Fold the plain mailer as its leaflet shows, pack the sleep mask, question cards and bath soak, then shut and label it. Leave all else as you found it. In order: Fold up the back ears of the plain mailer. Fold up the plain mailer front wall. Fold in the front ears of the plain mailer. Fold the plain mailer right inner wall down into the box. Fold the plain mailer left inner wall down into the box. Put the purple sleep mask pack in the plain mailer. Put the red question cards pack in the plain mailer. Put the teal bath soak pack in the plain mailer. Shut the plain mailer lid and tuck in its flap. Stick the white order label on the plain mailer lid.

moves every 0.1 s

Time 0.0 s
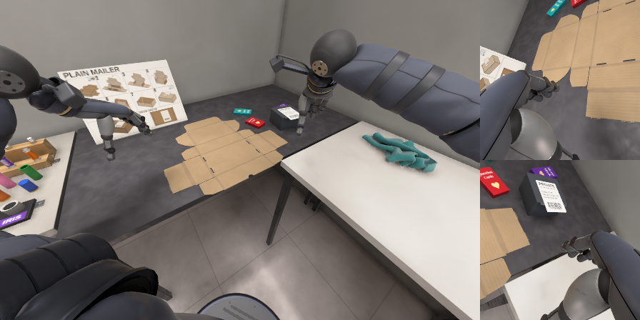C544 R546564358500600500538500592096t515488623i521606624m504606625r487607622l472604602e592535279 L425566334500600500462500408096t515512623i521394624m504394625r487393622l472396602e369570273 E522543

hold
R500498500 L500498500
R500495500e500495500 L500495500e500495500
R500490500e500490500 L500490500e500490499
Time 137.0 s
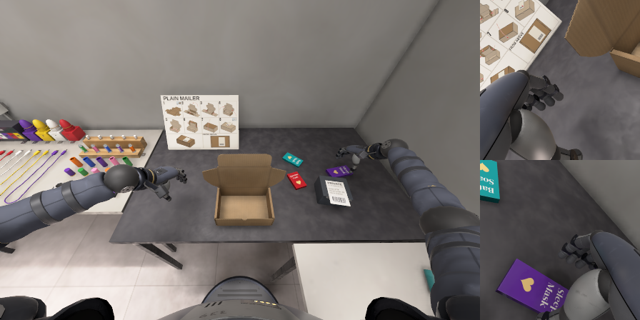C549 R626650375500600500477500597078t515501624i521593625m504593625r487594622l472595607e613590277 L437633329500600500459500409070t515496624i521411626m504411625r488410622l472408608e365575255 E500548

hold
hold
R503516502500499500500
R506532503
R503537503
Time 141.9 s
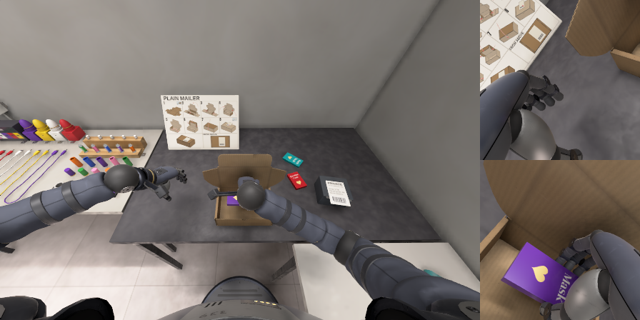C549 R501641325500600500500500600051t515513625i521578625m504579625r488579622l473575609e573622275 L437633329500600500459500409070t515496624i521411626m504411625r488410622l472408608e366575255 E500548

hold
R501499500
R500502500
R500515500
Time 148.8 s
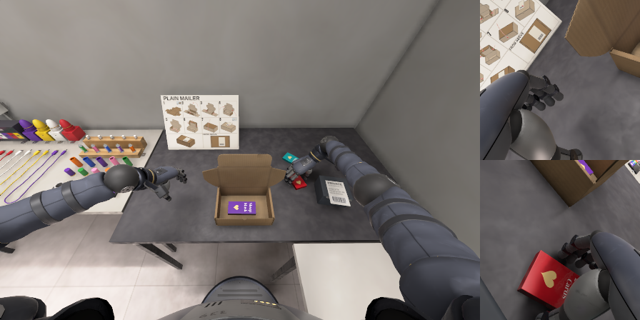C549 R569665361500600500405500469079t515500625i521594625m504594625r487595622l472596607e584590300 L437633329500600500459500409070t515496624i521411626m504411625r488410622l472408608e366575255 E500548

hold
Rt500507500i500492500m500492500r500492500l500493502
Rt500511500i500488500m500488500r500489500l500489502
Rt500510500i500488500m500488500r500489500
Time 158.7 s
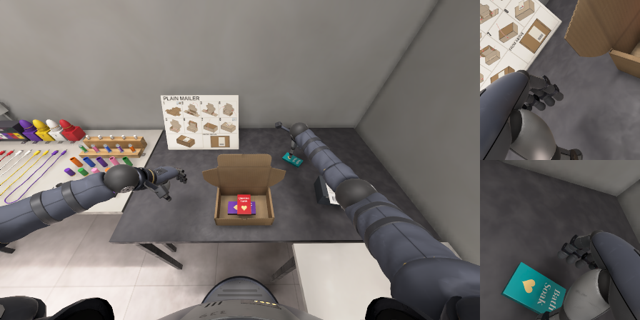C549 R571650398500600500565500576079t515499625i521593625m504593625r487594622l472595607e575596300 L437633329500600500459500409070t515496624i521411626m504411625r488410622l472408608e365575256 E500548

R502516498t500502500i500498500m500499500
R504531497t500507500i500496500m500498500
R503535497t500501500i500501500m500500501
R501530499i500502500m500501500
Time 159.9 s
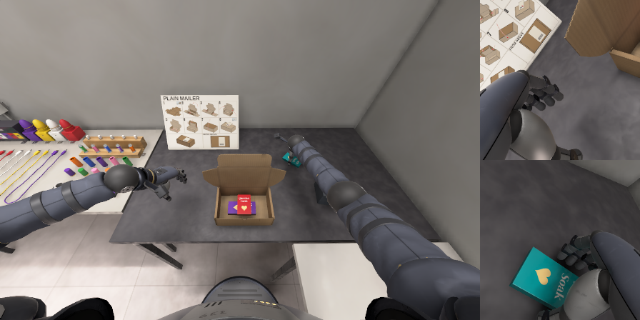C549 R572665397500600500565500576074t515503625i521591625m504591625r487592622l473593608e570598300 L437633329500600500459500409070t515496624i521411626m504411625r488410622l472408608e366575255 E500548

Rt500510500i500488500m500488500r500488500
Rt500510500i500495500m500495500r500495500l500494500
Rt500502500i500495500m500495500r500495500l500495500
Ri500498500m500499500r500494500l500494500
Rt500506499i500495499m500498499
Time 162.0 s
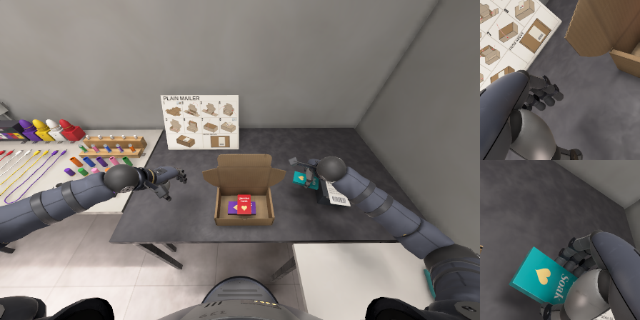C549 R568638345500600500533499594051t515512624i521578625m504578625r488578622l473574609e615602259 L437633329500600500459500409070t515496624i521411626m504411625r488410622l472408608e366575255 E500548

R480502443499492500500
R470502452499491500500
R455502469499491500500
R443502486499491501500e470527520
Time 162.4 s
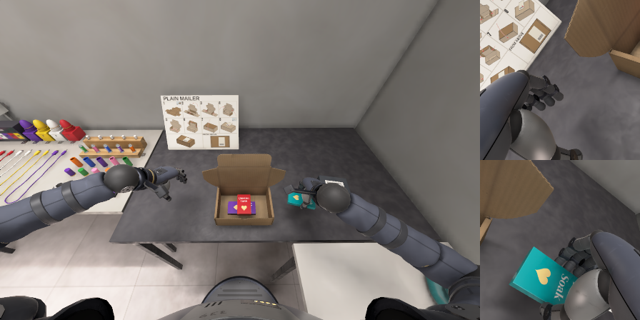C549 R558639323500600500521500598051t515513624i521578625m504578625r488578622l473574609e616604253 L437633329500600500459500409070t515496624i521411626m504411625r488410622l472408608e365575256 E500548

R438501497500492501500e460529529
R438501500500492500500
R438501501499492500500
R439501502500492500500
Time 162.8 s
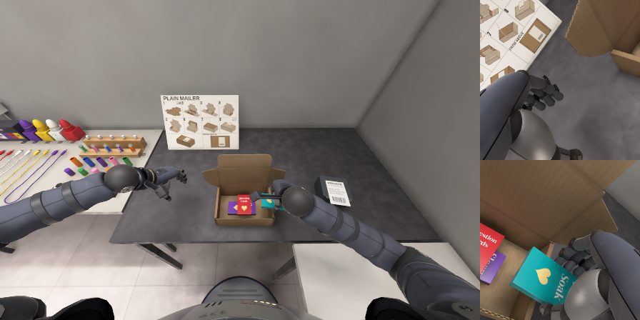C549 R532639321500600500509500600051t515513624i521578625m504578625r488578622l473574609e597616264 L437633329500600500459500409070t515496624i521411626m504411625r488410622l472408608e366575255 E500548

R439502504500493500500
R443503507500495500500e452509524
R454504510e461504520
R469503509
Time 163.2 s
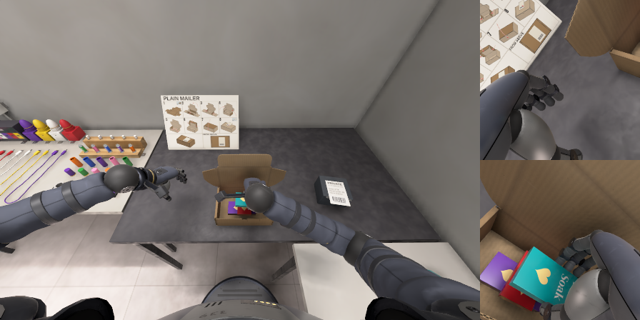C549 R505641324501600500500500600051t515513624i521578625m504578625r488578622l473574609e577621275 L437633329500600500459500409070t515496624i521411626m504411625r488410622l472408608e366575255 E500548

R486501505500500501500
hold
hold
R501500499
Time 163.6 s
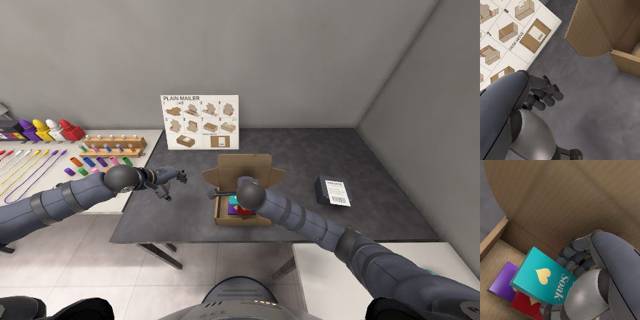C549 R501641325500600500500500600051t515513624i521578625m504578625r488578622l473574609e573621276 L437633329500600500459500409070t515496624i521411626m504411625r488410622l472408608e365575255 E500548

hold
R500501500
R500513500
R500528500
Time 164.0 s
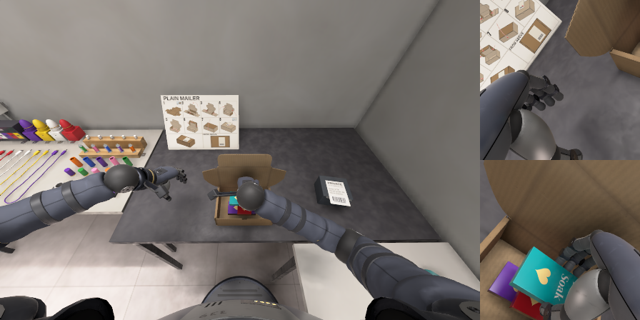C549 R501642325500600500500500600051t515513624i521578625m504579625r488578622l473574609e574621275 L437633329500600500459500409070t515496624i521411626m504411625r488410622l472408608e366575255 E500548

R500534500
R500530500i499492499m501495499
R500519500
hold
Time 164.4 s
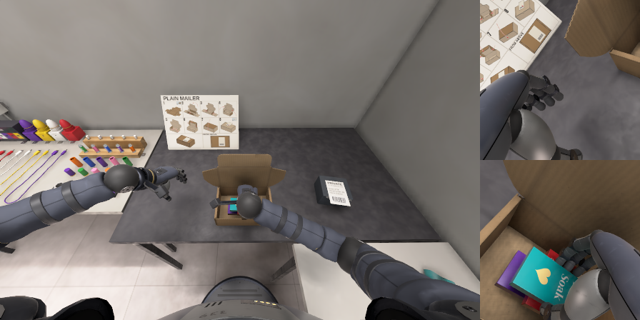C549 R501655325500600500500500600051t515513624i521578625m504578625r488578622l473574609e575624271 L437633329500600500459500409070t515496624i521411626m504411625r488410622l472408608e365575255 E500548

hold
hold
R501500500t500509499i500495499m500497499r500499500
Rt500501500i500499500m500499500r500499500
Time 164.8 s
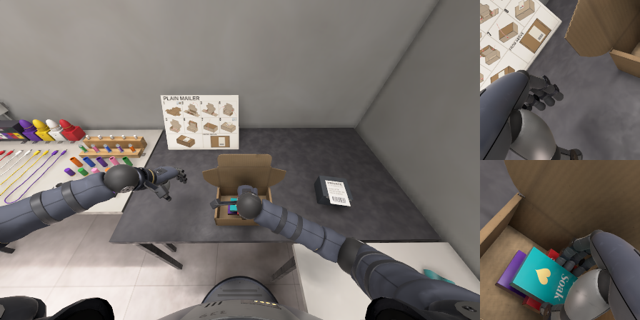C549 R501656325500600500500500600051t515512624i521578625m505578625r488578622l473574609e575624271 L437633329500600500459500409070t515496624i521411626m504411625r488410622l472408608e366575255 E500548

R500499500t500499500i500501500m500501500r500501500l500501500
Rt500498500i500503500m500503500r500503500l500503500
Rt500497500i500504500m500504500r500505500l500505500
Rt500495500i500506500m500507500r500508500l500509500
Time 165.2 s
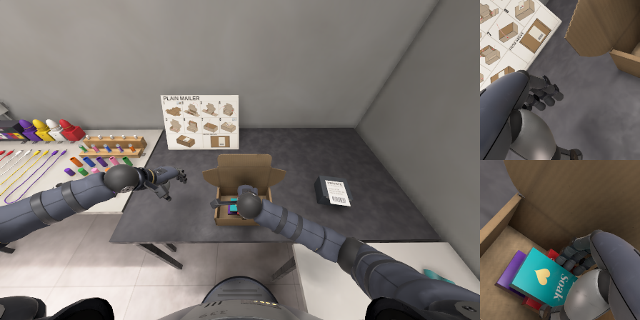C549 R501656325500600500500500600056t515510624i521581625m504581625r487580622l473576609e575624271 L437633329500600500459500409070t515496624i521411626m504411625r488410622l472408608e366575255 E500548

Rt500493500i500509500m500509500r500509500l500515499
Rt500495500r500507500
hold
hold
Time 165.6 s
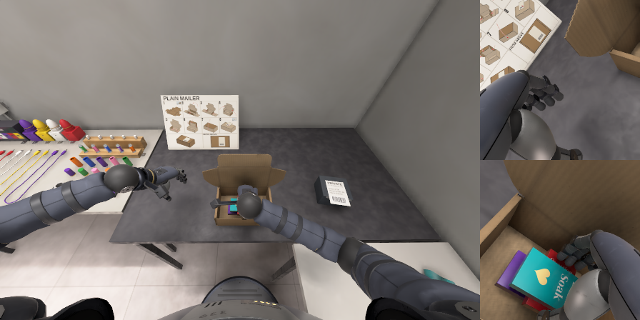C549 R501656325500600500500500600071t515503624i521590625m504589625r487590622l473592608e575624271 L437633329500600500459500409070t515496624i521411626m504411625r488410622l472408608e366575255 E500548

hold
R500499500m499501500
R500493500
R500478500e499495510
R500466500t500501500m500501500e497492514
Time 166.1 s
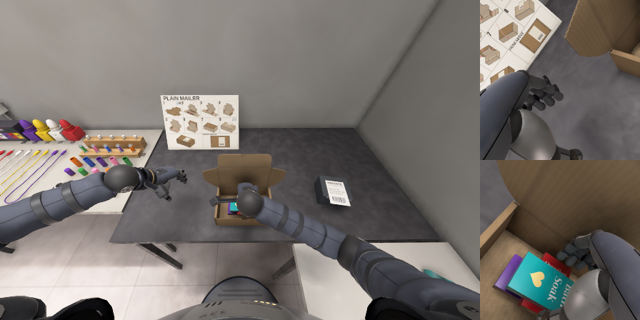C549 R501649325500600500500500600072t515503624i521590625m503590625r487591622l473592608e575623272 L437633329500600500459500409070t515496624i521411626m504411625r488410622l472408608e366575255 E500548

R500463500e495493514
R500471500e495495511
R500485500
hold
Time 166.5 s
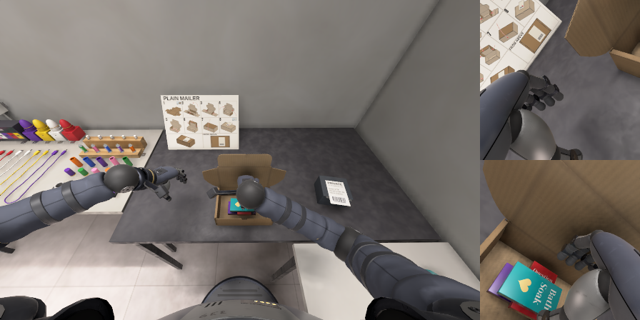C549 R501640325500600500500500600072t515503624i521590625m504591625r487591622l473592608e573621277 L437633329500600500459500409070t515496624i521411626m504411625r488410622l472408608e366575255 E500548

Rm500499500
hold
B497500500
B486500500
B472500500
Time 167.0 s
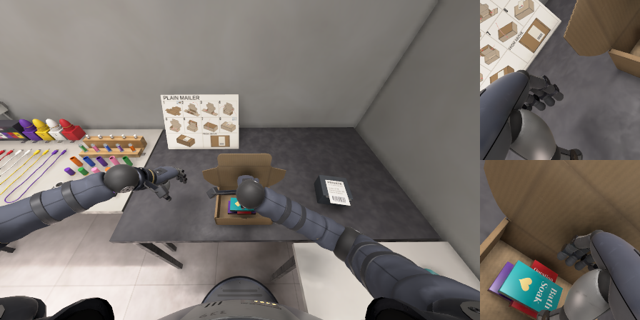C549 R501640325500600499500501600072t515503624i521590625m504590625r487591622l473592608e573620275 L437634329500600500459500409070t515496624i521411626m504411625r488410622l472408608e366575254 E500548

B462500500
B462500500
B474500500
hold
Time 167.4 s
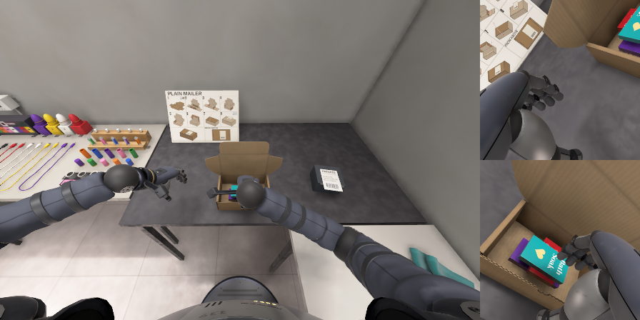C549 R501639326500600500500500600072t515503624i521590625m504590625r487591622l473592608e573621278 L437633330500600501459501409070t515496624i521411626m504411625r488410622l472408608e366575257 E500548

hold
hold
hold
hold
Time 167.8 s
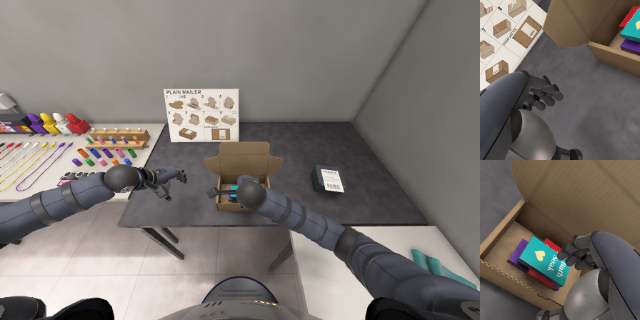C549 R501640325500600499500501600072t515503624i521590625m504590625r487591622l473592608e573620275 L437634329500600500459500409070t515496624i521411626m504411625r488410622l472408608e366575254 E500548

hold
hold
hold
hold
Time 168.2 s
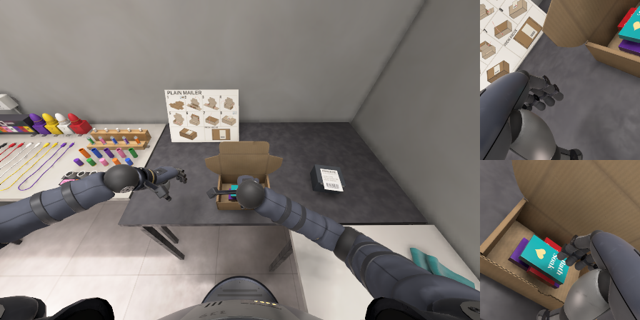C549 R501640325500600500500500600072t515503624i521590625m504590625r487591622l473592608e573620277 L437633329500600500459500409070t515496624i521411626m504411625r488410622l472408608e366575255 E500548

hold
R514497508499490504500t500506500i500494500m500495500r500495500l500497501 L506497511499497489500t500499500r500504500l500504501
R530496518498479508500 L513495526497494478500t500493500i500503500m500502500
R543495525498475512500t500502500i500499500m501500500r500495500l500495501 L517495537496493471500t500496500m500503500r500502500
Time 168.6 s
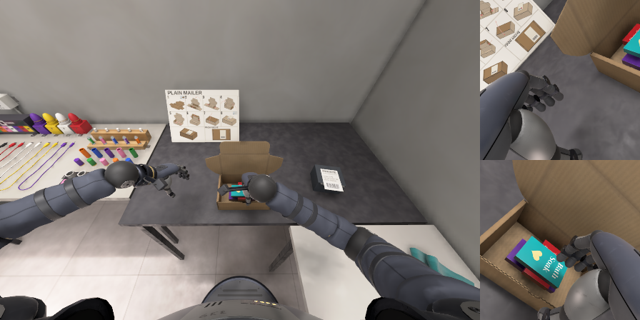C549 R507639329495600498485501599063t515508624i521586625m504586625r487587622l473590609e584618276 L441632335516599498464504407067t515494624i521412626m504411625r488413622l472412609e367577258 E500548

R550493526498477516500t500506500i500497500m500498500r500498500 L519495541497492469500t500494500i500503500r500501500
R558490518498491520500t500501500i500499500 L518495540497491468500t501487499i500507500m500505500
R562489508497506523500 L517495537497492468500t500501500i500501500m500501500
R564490501496515525500m500499500 L514496532497493472500
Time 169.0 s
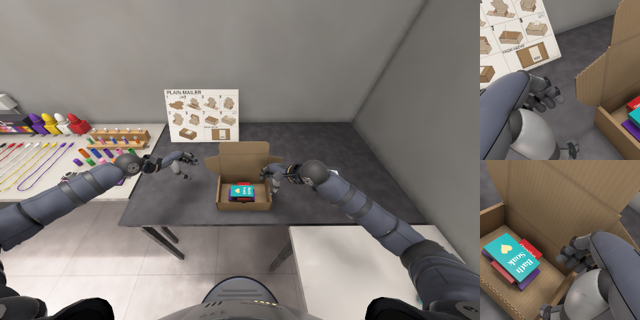C549 R528635336469595493471498596059t515510624i521584625m504585625r488585622l473587609e609607263 L450630351559581498479513403052t516484624i521418626m504416625r488414622l472412609e372584263 E500548

R563491502495518525500e545470451 L512497525498494479500
R557492513495518524500 L508499514499496488500
R547492528496515521500
R528493544497509515500
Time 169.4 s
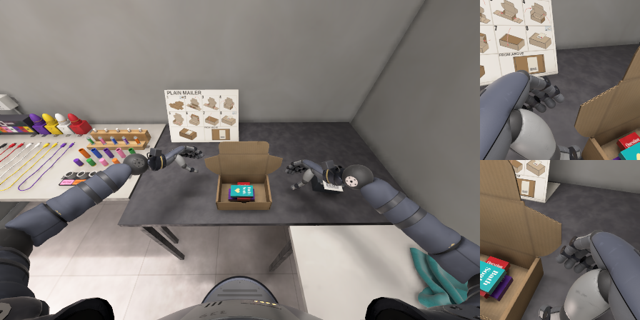C549 R549631340440580498494498600060t515509624i521584625m504584625r488585622l473587609e622597249 L454628359574567500487514402061t515491624i521415626m504415625r488414622l472412609e376591266 E500548

R510494555499504510500
R499496560500501507500
R497497559500500505500
R498497548500500504500
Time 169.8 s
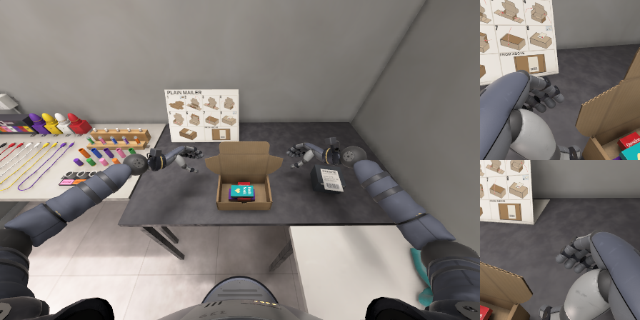C549 R553629366428569500500500600060t515509624i521584625m504584625r488585622l473587609e612603265 L454628358574567500487514402061t515491624i521415626m504415625r488414622l472412609e376591265 E500548

R499497533500500503500
R499498517
L500499499
hold
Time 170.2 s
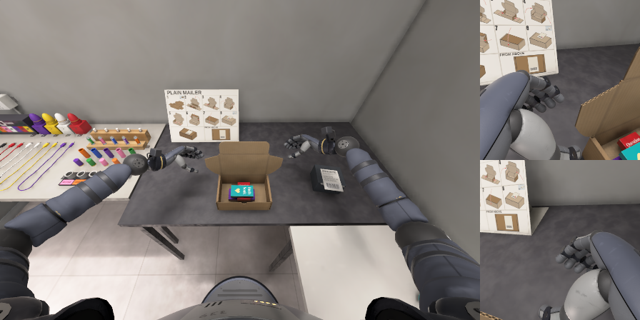C549 R553628376426567500499500600060t515509624i521584625m504584625r488585622l473587609e606603274 L454628358574567500487514402061t515491624i521415626m504415625r488414622l472412609e376591265 E500548

hold
hold
hold
R487500498 L514500500t500495500i500505500m500505501r500505500l500505500
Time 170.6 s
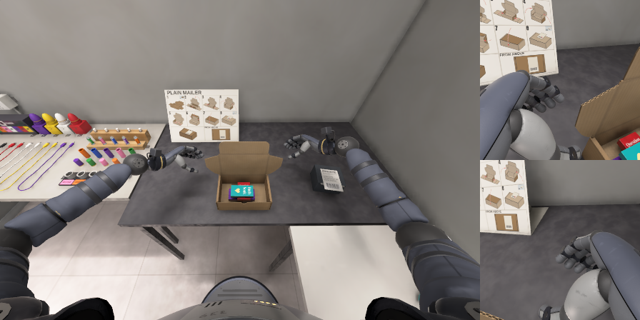C549 R553628376426567500500500600060t515509624i521584625m504584625r488585622l473587609e606603274 L454628358574567500487514402061t515491624i521415626m504415625r488414622l472413609e376591265 E500548

R475500495 L529500500
R473500491 L538499500t500495500i500505500m500505500r500505500l500504500
R480500490 L540499501t500496500i500505500m500505500r500505500l500504500
R489500493 L541499500t500496500i500505500m500505500r500505500l500504500
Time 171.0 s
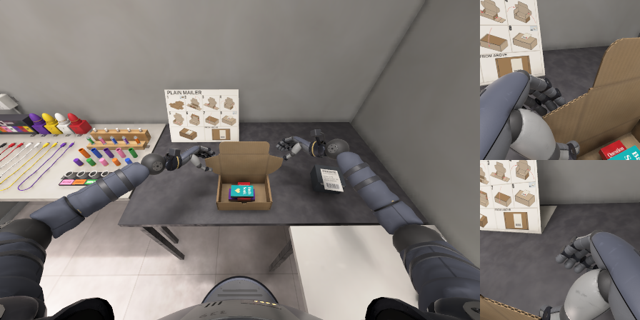C549 R543628372426567500500500600060t515509624i521584625m504584625r488585622l473587609e605605273 L470628359574567500487514402048t515485624i521422626m504422625r488421622l472419609e381593271 E500548

L540500500t500496500i500505500m500505500r500505500l500504500
L534500500t500496500i500506500m500505500r500505500l500504500
R500500500 L527500500t500496500i500506500m500505500r500506500l500504500
L515500500t500496500i500506500m500505500r500506500l500504500
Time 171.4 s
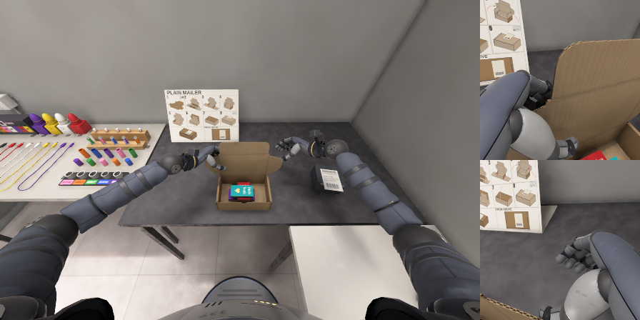C549 R542628372426567500500500600060t515509624i521584625m504584625r488585622l473587609e604605272 L483628359574567500487514402038t515481624i521429626m504428626r488427622l472424609e388598276 E500548

Lt500496500i500506500m500505500r500506500l500504500e502500502
Lt500496500i500506500m500505500r500506500l500504500
Lt500496500i500506500m500505500r500506500l500505500
Lt500495500i500506500m500505500r500506500l500505500
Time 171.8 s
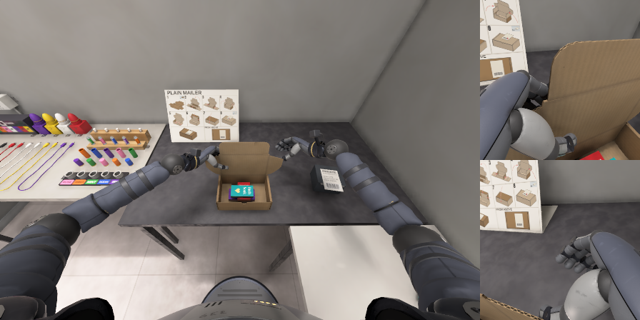C549 R542628372426567500500500600060t515509624i521584625m504584625r488585622l473587609e605605272 L484628359574567500487514402025t515476624i521437626m504435626r488436622l472430609e389599277 E500548

Lt500495500i500506500m500505500r500506500l500505500
Lt500495500i500506500m500506500r500506500l500506500
Lt500495500i500506500m500506500r500506499l500506500
Lt500495500i500507500m500506500r500506499l500506500
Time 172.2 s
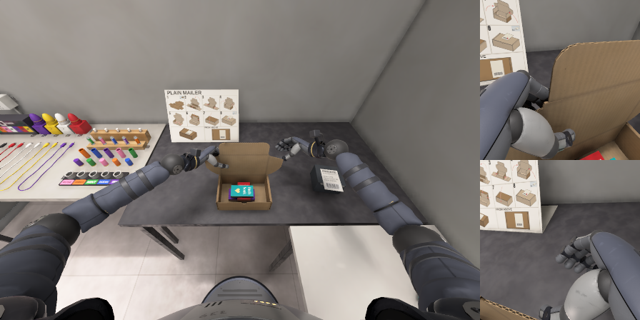C549 R542628372426567500500500600060t515509624i521584625m504584625r488585622l473587609e604605272 L484628359574567500487514402012t516469625i521444626m504442626r488443622l472437609e389599277 E500548

Lt499495500i500503500m500506500r500506500l501506500
Lt499495500i500500499m500506500l501506500
Lt500495500i500499499m500505500r500503500l500506500
Lt500494500l500505500
